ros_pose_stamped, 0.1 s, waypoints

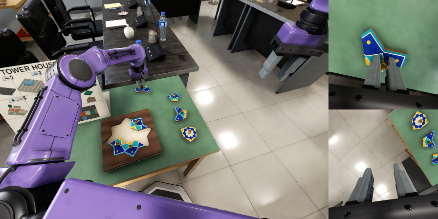R 480 -246 331, 0 0 -100, 0 100 0, 40. L 661 249 28, 0 0 -100, -52 85 0, 15. Base. Camera 122 13 574, 58 10 -81, 18 -98 0
right_pose: {position: {x: 0.4800, y: -0.2460, z: 0.3309}, orientation: {x: 0.001, y: -1.000, z: -0.001, w: 0.001}}
right_gripper: {position: 0.0397}
left_pose: {position: {x: 0.6613, y: 0.2494, z: 0.0277}, orientation: {x: -0.272, y: 0.962, z: -0.001, w: 0.002}}
left_gripper: {position: 0.0147}
base: {forward: 0.0000, left: 0.0000, turn_left: 0.000}

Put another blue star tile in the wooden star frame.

right_pose: {position: {x: 0.4799, y: -0.2464, z: 0.3309}, orientation: {x: 0.000, y: -1.000, z: 0.000, w: 0.000}}
left_pose: {position: {x: 0.6614, y: 0.2494, z: 0.0430}, orientation: {x: -0.272, y: 0.962, z: -0.001, w: -0.002}}
left_gripper: {position: 0.0000}
base: {forward: 0.0009, left: 0.0000, turn_left: -0.001}
